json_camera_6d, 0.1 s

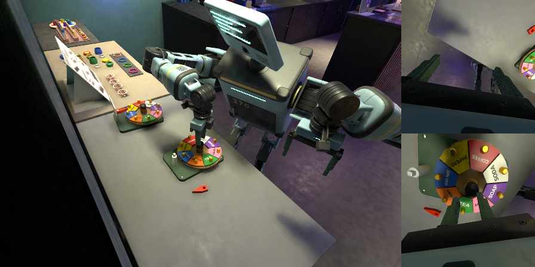R 0 23 930, -4 75 66, 42 -58 70, 36. L 308 81 655, -5 76 65, -80 -42 43, 110. Base. Camera 740, 5 -76 -65
{"right": {"position": [0.000, 0.023, 0.930], "rotation": [-0.907, -0.304, 0.291, 0.418, -0.583, 0.696], "gripper": 0.036}, "left": {"position": [0.308, 0.081, 0.655], "rotation": [-0.598, 0.503, -0.624, -0.800, -0.419, 0.429], "gripper": 0.110}, "base": [0.000, 0.000, 0.000]}

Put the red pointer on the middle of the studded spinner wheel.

{"right": {"position": [0.003, 0.042, 0.906], "rotation": [-0.959, -0.215, 0.183, 0.279, -0.623, 0.731], "gripper": 0.036}, "left": {"position": [0.308, 0.081, 0.655], "rotation": [-0.598, 0.503, -0.624, -0.800, -0.419, 0.428], "gripper": 0.110}, "base": [0.000, 0.000, 0.000]}
